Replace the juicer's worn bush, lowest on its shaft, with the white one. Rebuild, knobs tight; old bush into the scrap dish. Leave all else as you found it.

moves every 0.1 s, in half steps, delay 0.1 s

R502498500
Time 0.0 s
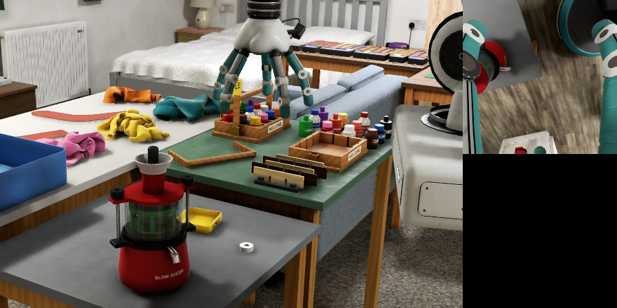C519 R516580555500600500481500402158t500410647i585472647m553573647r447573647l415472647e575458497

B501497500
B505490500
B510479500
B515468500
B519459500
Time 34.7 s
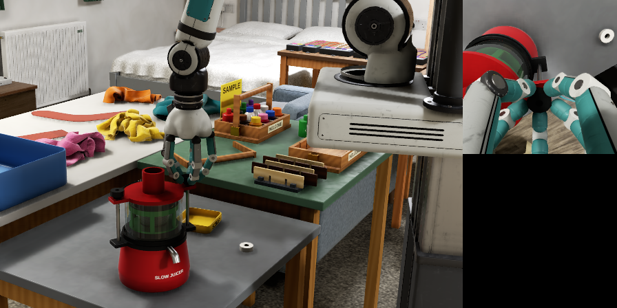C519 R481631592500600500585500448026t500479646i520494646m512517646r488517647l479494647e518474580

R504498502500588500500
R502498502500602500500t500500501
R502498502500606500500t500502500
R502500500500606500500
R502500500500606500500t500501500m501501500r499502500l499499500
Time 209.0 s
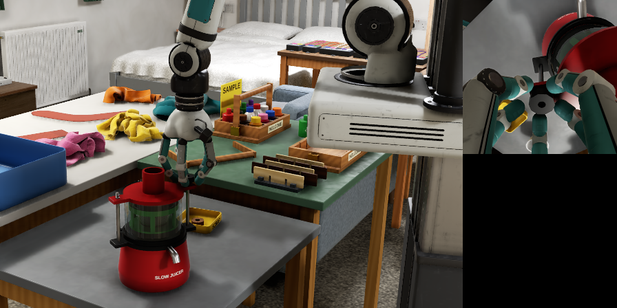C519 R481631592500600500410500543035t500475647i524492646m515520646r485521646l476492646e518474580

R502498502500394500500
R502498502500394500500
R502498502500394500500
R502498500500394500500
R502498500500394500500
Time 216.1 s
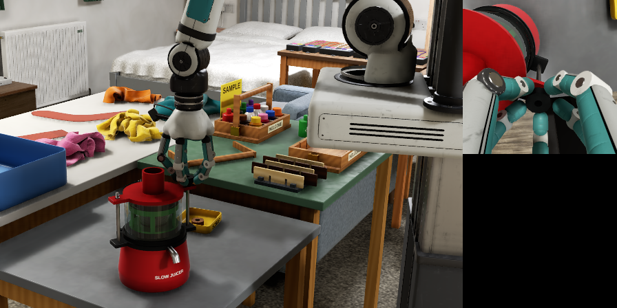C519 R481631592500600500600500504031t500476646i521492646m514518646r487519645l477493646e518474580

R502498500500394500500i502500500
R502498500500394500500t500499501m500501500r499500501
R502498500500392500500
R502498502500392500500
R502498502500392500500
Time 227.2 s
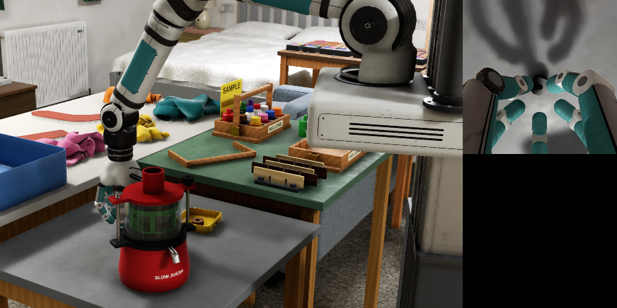C519 R439674632500600500402500520035t500474647i524492647m515520647r484521647l475492647e492527604

R502538500
R502524500
hold
hold
hold
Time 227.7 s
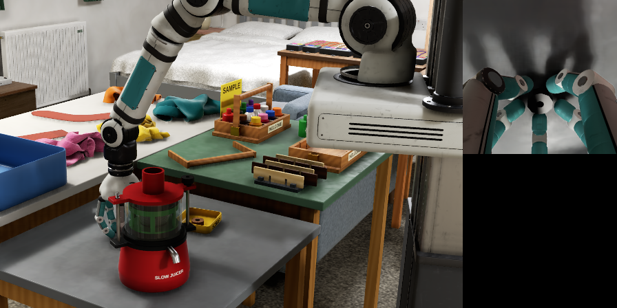C519 R439682632500600500402500520035t500474647i524492647m515520647r484521647l475492647e491536604

hold
Rt500503500i498501500m498497500r503497500l504501500
Rt500505500i495502500m497495500r504495500l506502500
Rt500505500r504495499
Rt500505500i495502500m496495499r504495499l506502499
Rt500505500i495502500m496495499r504495499l506502499
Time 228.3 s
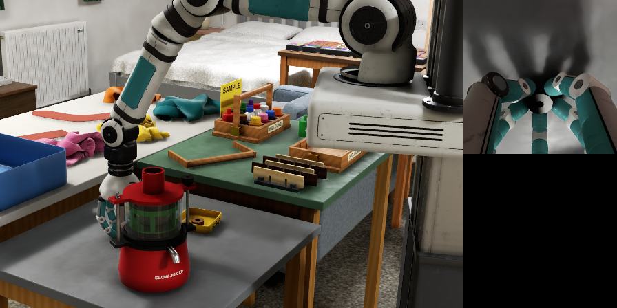C519 R439682632500600500402500520025t500479647i520494647m512517647r488516647l480494647e491535604

Rt500503499i496501498m497496498r503496498l505501498
Rt500510494i485505491m490487491r509487491l516505491
R502500500t500518489i475508483m484478483r515479483l525508483
R502492500500498500500t500521487i472509480m482476479r517476480l528509479
R502474498500494500500i473509481l528509480
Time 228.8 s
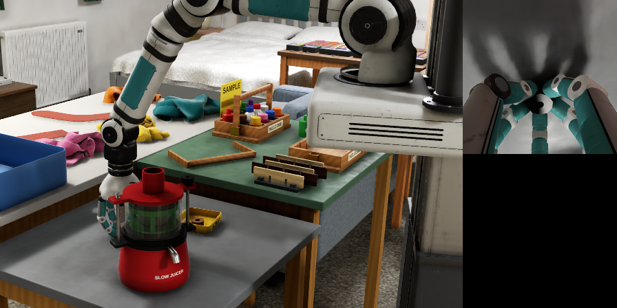C519 R439682632500600500402500520021t500481646i518494646m511515647r489514646l483495646e491536604

R502450494500484500500t500519488m483477480r516477481
R503428486500462500500
R505416476500438500500
R506414464500418500500
R505416456500406500500
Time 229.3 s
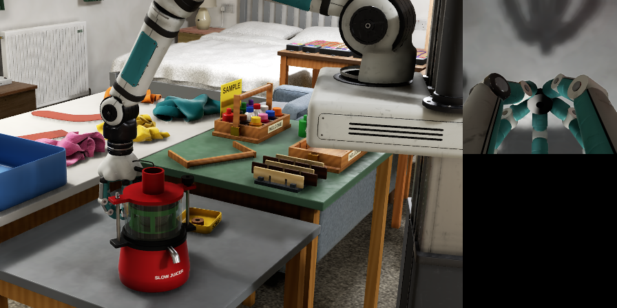C519 R440666628500600500401499485020t500481646i518494646m511514646r490514646l483495646e493522602

R507420450500402498500
R509422445500402498500
R511426439500402500500
R510430435500402500500
R510432433500402500500
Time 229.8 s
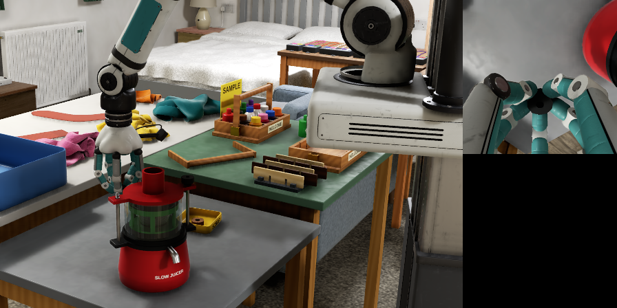C519 R441646613500600500450500413020t500481646i518494646m511514646r490514646l483495646e497502592

R508434433500402498500
R510438431500402498500
R512442427498400500500
R512444425498400500500
R512448423500402500500
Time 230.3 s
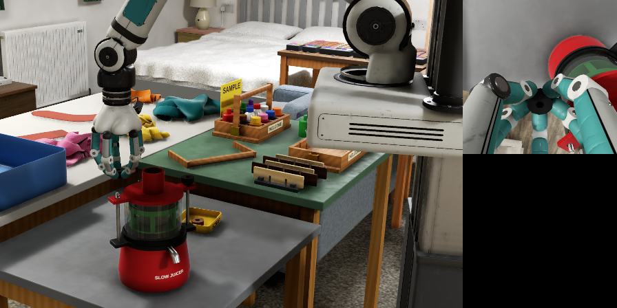C519 R444629595500600500538500407020t500481646i518494646m511514646r490514646l483495646e504487580

R511454419500402500500
R511466417500406498500
R511486421498418498500
R510508435498438500500
R508526463498464500500
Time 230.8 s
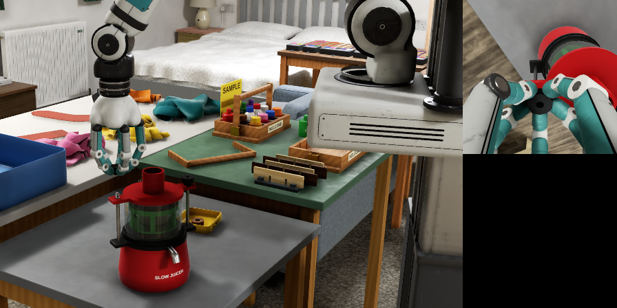C519 R446621573500600500594500465020t500481646i518494646m511514646r490514646l483495646e510479569

R505530488500484500500
R502520498
hold
Rl527508481
hold
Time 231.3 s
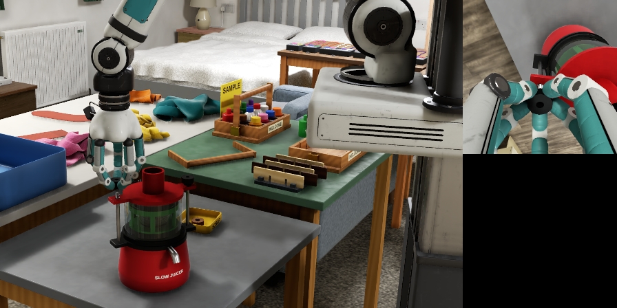C519 R447626570500600500597500476020t500481646i518494646m511514646r490514646l483495646e507481566

hold
hold
R502498504
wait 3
R504500502
R504502502
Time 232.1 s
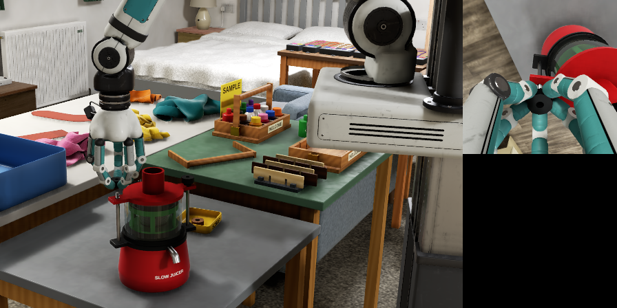C519 R447626570500600500597500476020t500481646i518494646m511514646r490514646l483495646e507481566

R504506502
R504508502
R502508502
R502508502
R502508502
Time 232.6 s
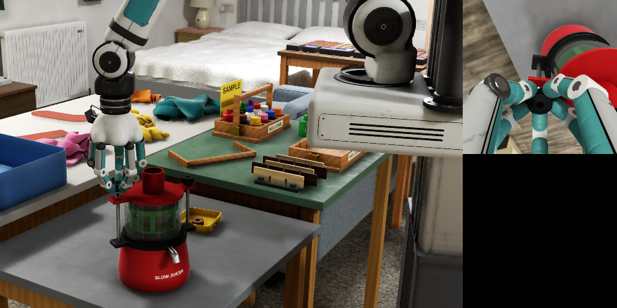C519 R447629570500600500597500476020t500481646i518494646m511514646r490514646l483495646e506482566

R502508500
R502508502
R502508502
R502506502
hold
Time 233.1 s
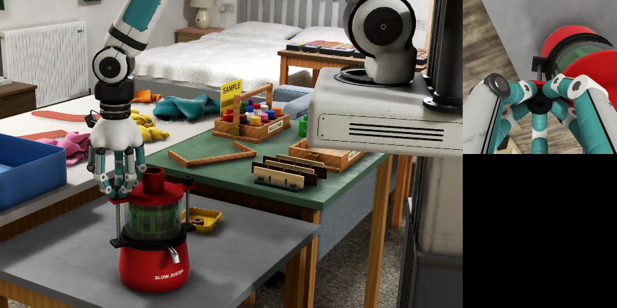C519 R447631570500600500597500476020t500481646i518494646m511514646r489514646l483494646e504484566

hold
hold
R504500502500544500500
R502500502500588500500
R502500502500606500500
R502500504500608500500
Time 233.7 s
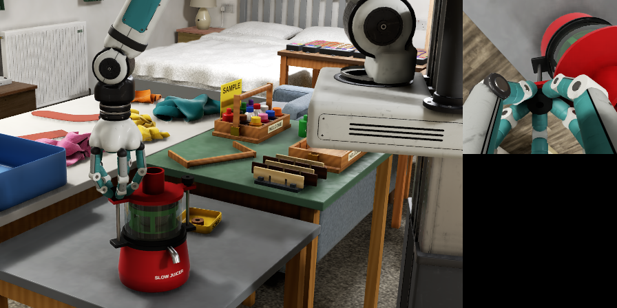C519 R447631570500600500580500439020t500481646i518494646m511514646r490514646l483495646e504484566

R502500504500608500500
R502500504500608500500
R504500504500608500500
R504500502500608500500
R504500502500608500500
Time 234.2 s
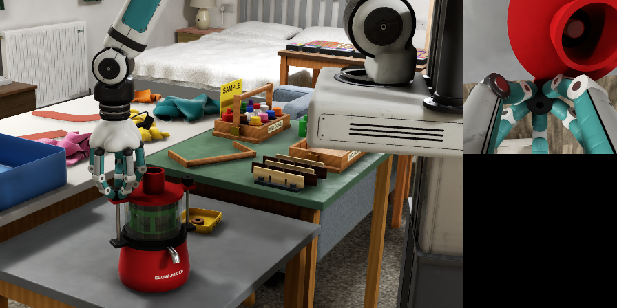C519 R447631570500600500493500400020t500482646i518494646m511514646r490514646l483495646e504484567

R504500502500608500500
R504500502500608500500
R504500502500608500500
R504500502500608500500
R504500502500608500500
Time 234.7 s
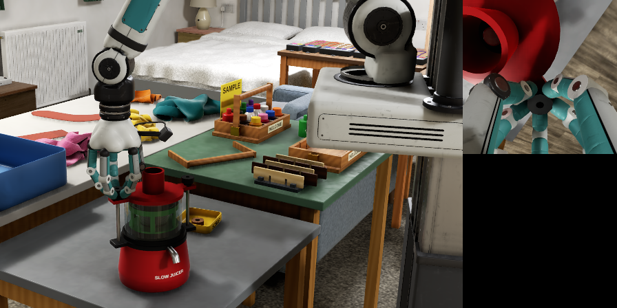C519 R447631570500600500413500451020t500481646i518494646m511514646r490514646l483495646e504484567

R504500502500608500500
R504500502500608500500
R504500502500608500500
R504498502500608500500
R504498502500608500500
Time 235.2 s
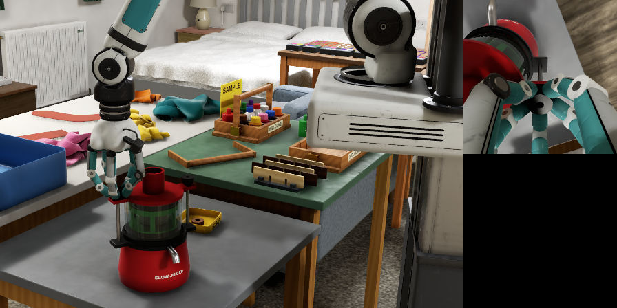C519 R447632570500600500411500546020t500481646i518494646m511514646r490514646l483495646e504484567

R504500502500608502500
R502500502500608502500
R502498502498608500500
R502498502498608500500
R502498502500608500500
